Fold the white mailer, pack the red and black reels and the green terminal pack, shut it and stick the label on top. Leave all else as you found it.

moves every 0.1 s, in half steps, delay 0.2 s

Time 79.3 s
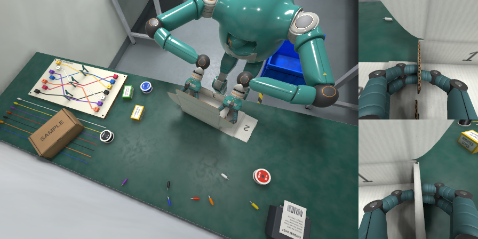C566 R483697357456565438418499557012t500484630i512514631m488514631e451641436 L531698327458564435416499554000t500508629i512492630m488493631e624656335

hold
hold
hold
hold
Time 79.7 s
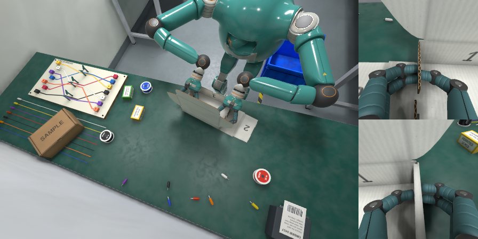C566 R483697357456565438418499557012t500484630i512514630m488514631e451641436 L531698327458563435416499554000t500508629i512492630m488493631e624656335

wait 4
R495528503492502511500t500505500i500495500m500495500 Lt500498498i500502499m500503498
R496522502494502510500 Lt500499500i500501500m500501500
R496514500494502510500t500505500i500495500m500495500 L498512501496500502500t500501500i500499500m500499500
R496508500495502507500t500500499i500499500m500499500 L500520504492500502500t500503500i500497500m500497500
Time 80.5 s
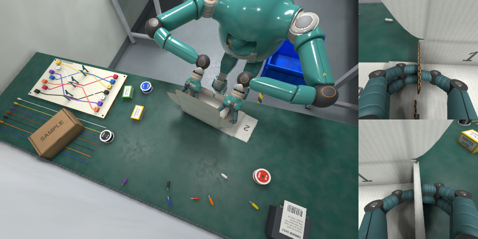C566 R483697357456566439418498557007t500487630i512511631m488511631e451641436 L531698327458563435416499554000t500509629i512492630m488493631e624656335

Rt500501498i500499499m500499499 L503520505494502501500t500504500i500496500m500496500
R497508499t500504497i500498498m500497498 L504520505t500499500i500501500m500502499
Rt500506497i500497498 L506518504496500502500t500496499i500503500m500504499
R498510501495500504500m500497498 Lt500494498i500505499m500506498
